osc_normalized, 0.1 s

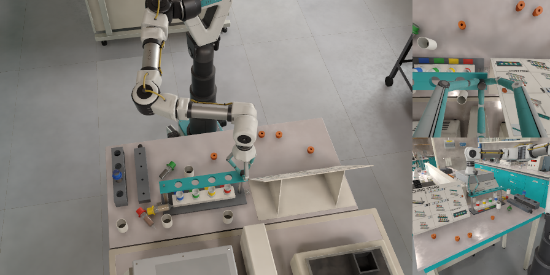R 639 -140 181, 1 5 -100, 71 71 4, 15, tips 0 -12 198, 11 9 198, -14 8 199. Base. Camera 1296 -630 1624, -50 25 -83, 44 90 1

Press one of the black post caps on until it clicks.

[-0.002, 0.005, -0.015, 0.000, 0.000, 0.000, 0.99, 0.000, 0.000, 0.000, 0.000, 0.000, 0.000, 0.000, 0.000, 0.000, 0.000, 0.000, 0.000]
